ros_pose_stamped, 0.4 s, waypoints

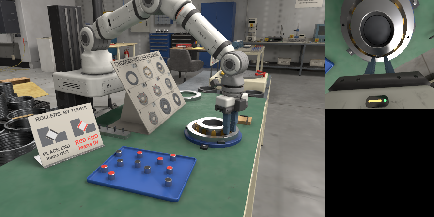R 748 -50 51, 1 0 -100, 33 94 1, 24. Base. Camera 1012 -834 389, -54 78 -31, 83 56 -1
pose: {position: {x: 0.7484, y: -0.0498, z: 0.0505}, orientation: {x: 0.169, y: 0.986, z: 0.002, w: 0.002}}
gripper: {position: 0.0240}
base: {forward: 0.0000, left: 0.0000, turn_left: 0.000}

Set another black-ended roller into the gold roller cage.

pose: {position: {x: 0.7514, y: -0.0933, z: 0.0796}, orientation: {x: 0.234, y: 0.971, z: -0.011, w: 0.053}}
gripper: {position: 0.0320}
